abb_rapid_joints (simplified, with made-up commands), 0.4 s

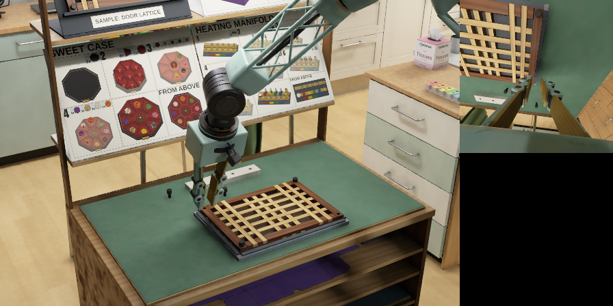R joints -52 43 91 -26 38 72, 655 663 102, 32 -2 -95, 0 100 -2, 25. Torso joints 87. Base. Camera -620 1306 950, 78 -44 -45, -49 -87 0
MoveAbsJ [-52.4,43.1,91.2,-26.0,37.5,72.0], v10, fine, tool0;
g_MoveTo 25.3;
Set_torso [86.7];
Set_base [0.0,0.0,0.0];

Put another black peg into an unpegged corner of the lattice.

MoveAbsJ [-45.1,50.7,71.7,-8.1,51.5,49.8], v300, fine, tool0;
Set_base [0.0,-0.1,0.0];
